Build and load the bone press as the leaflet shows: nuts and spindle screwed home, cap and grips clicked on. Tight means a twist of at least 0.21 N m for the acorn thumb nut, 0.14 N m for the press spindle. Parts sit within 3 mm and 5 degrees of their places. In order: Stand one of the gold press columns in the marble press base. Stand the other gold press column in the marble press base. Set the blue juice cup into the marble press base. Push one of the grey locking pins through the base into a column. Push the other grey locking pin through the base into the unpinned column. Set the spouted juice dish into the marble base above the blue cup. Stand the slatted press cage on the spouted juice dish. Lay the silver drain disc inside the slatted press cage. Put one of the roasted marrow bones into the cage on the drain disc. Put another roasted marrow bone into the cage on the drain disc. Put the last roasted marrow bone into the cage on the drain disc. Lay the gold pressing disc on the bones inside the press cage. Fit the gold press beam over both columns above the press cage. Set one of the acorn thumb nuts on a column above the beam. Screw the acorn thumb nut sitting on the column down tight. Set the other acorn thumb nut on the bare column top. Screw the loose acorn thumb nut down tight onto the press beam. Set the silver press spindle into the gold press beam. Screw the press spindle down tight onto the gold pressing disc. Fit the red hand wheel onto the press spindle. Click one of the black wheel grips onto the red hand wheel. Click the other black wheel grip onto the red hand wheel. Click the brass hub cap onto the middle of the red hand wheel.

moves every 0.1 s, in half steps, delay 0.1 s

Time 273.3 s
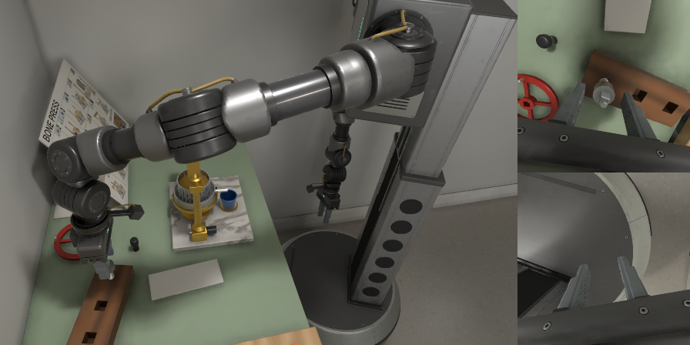C542 R584797514493597477470519593040e588668541 L427685372500600500515500401050e482586370

hold
L500500500
L500500500502500501460
L500500500500500500460
L500500500500500500460
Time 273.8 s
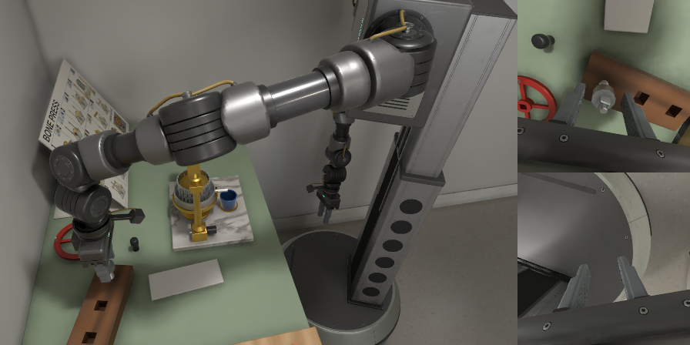C542 R584797514493597477470519593040e588668541 L427686372500600500515500401050e482587370

hold
hold
hold
hold
L500500500500500500460
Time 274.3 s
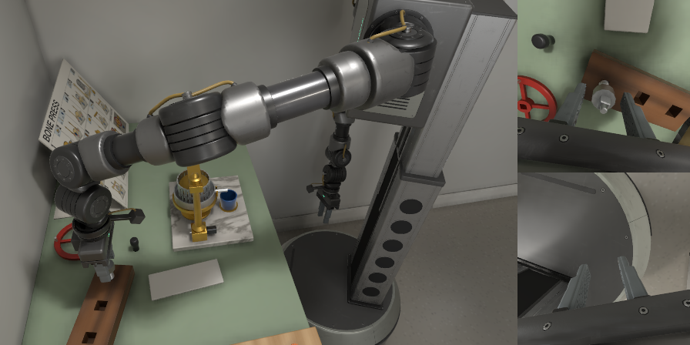C542 R584797514493597477470519593040e588668541 L427686372500600500515500401035e482587370

L500500500500500500471
hold
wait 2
L500478500
L502456501
L502442501
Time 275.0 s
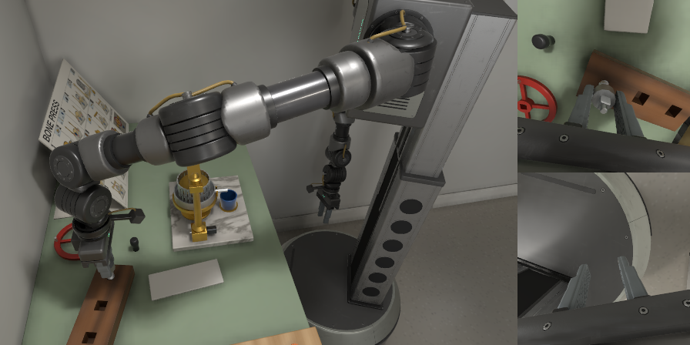C542 R584797514493597477470519593040e588668541 L427683372500600500515500401029e482584368

L506436506500496500500
L517426522500478500500e512446470
L528416539500458500500e518444464
L538414552500446500500e519450470
L543416560501440498500e513444482
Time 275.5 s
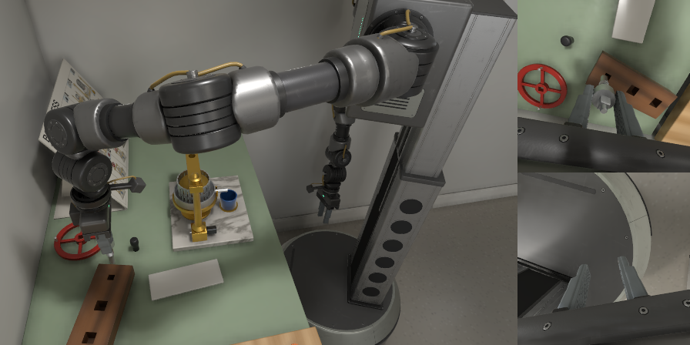C542 R584797514493597477470519593040e588667540 L430667376499600500531500405029e485573361

L544420568501436498500e510434492
L549422571501434498500e508434498
Re501500498 L553428574501436498500e505436508
L555436575501436498500e502444515
L556442580501436498500e501444522
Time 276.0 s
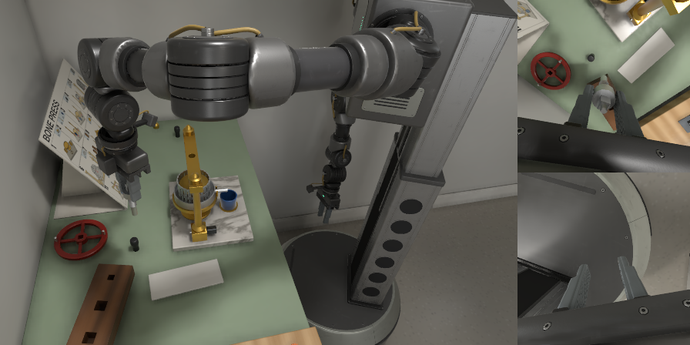C542 R584797514493597477470519593040e588667541 L443644396499600500581501442029e488554359

L558446584501436498500e497448531
L560454585501436498500e494450539
L562464589501436498500e490460546
L564476590501438498500e484472551
L559488587501442498500e484472559
